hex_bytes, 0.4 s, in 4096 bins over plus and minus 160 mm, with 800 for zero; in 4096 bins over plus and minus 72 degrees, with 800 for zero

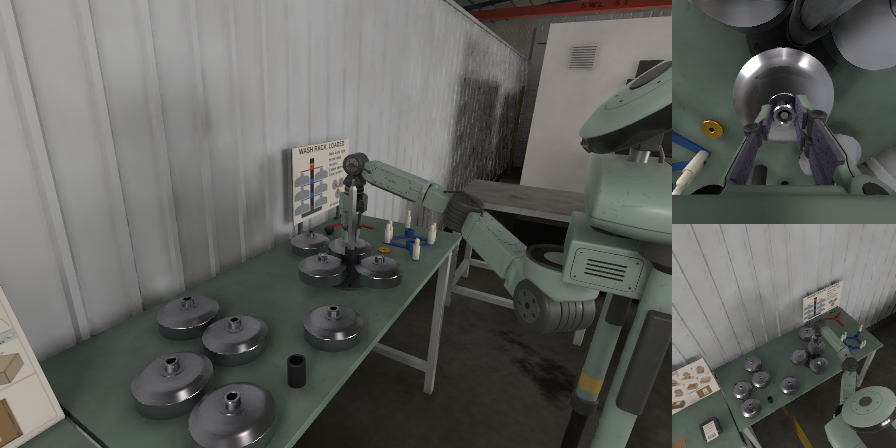R 60 460 1180, -4 100 -1, -97 -4 -23, 28. Base. Camera 568, 1 33 94, 100 -2 0

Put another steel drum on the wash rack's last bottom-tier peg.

7FE7FD84E8297FA800DF2800800800
